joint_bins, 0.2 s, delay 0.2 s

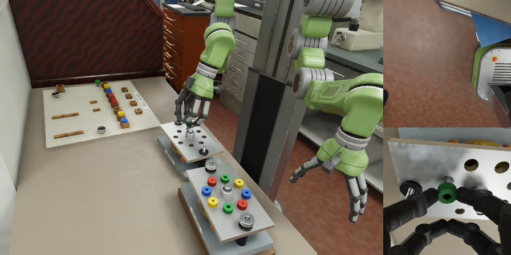R joints -43 -5 47 82 108 140 76, 465 61 105, 37 -5 -93, 9 100 -2, 15, tips 18 -15 146, 18 16 146, -18 5 143, -18 -5 143. L joints 44 -21 72 63 116 153 162, 358 467 73, 0 0 -100, 0 -100 0, 126, tips 18 74 147, 18 -74 147, -18 -74 147, -18 74 147. Torso joints 759. Base. Camera 914 590 520, -57 -63 -53, -77 64 7

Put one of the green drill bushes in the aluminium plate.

128 127 130 126 129 127 129 1 128 128 128 128 128 128 128 128 128 128 128 128 128 128 128 128 128 128 128 255 128 128 128 128 128 128 128 128 128 128 128 128 128 128 128 128
